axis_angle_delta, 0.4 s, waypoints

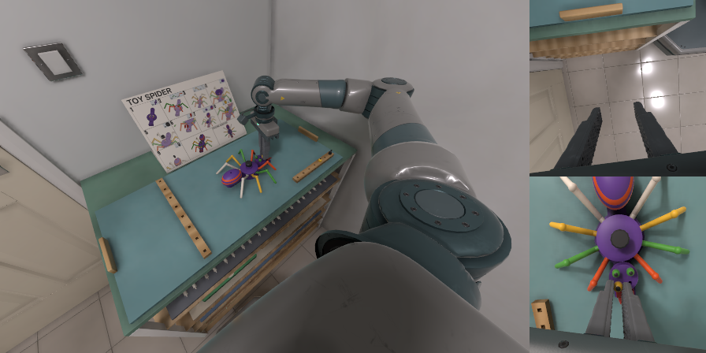R 554 -404 871, 0 -1 -100, 98 -19 0, 13. L 510 363 928, 0 -1 -100, -100 -6 0, 50. Base. Head -39 49. Camera 115 -49 1388, 51 -41 -76, -63 -78 0

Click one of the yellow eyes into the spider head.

right position: 0.0 0.0 -0.6; gripper: 0.0
left position: 0.0 0.0 0.0
base: 0.0 0.0 0.0
head: 0.1 0.0
